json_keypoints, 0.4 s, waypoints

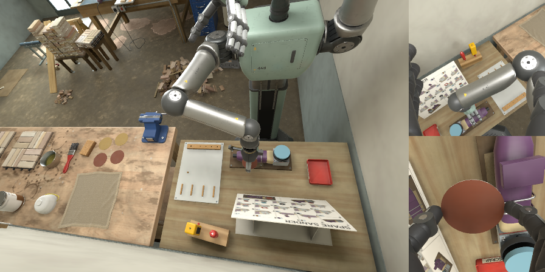R 446 -107 141, -1 -1 -100, -99 11 1, 71, tips 0 -50 145, 23 98 133, 0 39 146, -23 100 132. L 388 -187 775, 69 -38 -61, -58 -80 -15, 126, tips 0 76 145, 23 -74 147, 0 -74 147, -23 -74 147. Base. Camera 824 -91 1087, -46 -24 -85, -12 97 -21
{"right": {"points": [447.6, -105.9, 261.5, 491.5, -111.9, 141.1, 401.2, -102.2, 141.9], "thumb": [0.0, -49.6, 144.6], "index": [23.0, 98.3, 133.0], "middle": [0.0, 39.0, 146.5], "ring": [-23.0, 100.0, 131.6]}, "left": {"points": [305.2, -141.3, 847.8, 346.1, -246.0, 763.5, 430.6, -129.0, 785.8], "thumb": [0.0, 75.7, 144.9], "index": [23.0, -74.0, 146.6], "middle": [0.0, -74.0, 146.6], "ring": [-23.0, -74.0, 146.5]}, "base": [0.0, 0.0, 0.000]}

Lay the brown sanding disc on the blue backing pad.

{"right": {"points": [407.7, 0.1, 269.3, 443.8, -4.4, 148.8, 368.0, 3.4, 149.8], "thumb": [0.0, -47.5, 144.7], "index": [23.0, 101.2, 130.4], "middle": [0.0, 36.5, 146.4]}, "left": {"points": [305.1, -141.1, 847.5, 346.0, -245.8, 763.3, 430.6, -128.8, 785.6]}}
